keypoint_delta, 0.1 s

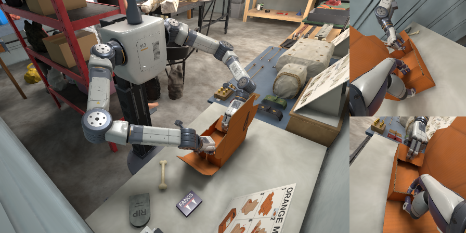R 95 732 598, -5 99 16, 89 -3 46, 0, tips 16 36 106, 19 52 106, 7 45 62, -11 42 55, -22 42 51. L 242 713 752, -9 99 -12, 60 15 78, 50, tips 15 -16 125, 23 -81 126, 6 -81 125, -10 -40 64, -21 -39 58. Base. Camera 1555, -3 65 76, 100 5 0

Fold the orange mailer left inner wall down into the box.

R502519496491498504491499504t502510495i501493497r500501501l501499500 L503508499492496489513503516t500495499i500502500m500505500r500500499l500500499 B500500500
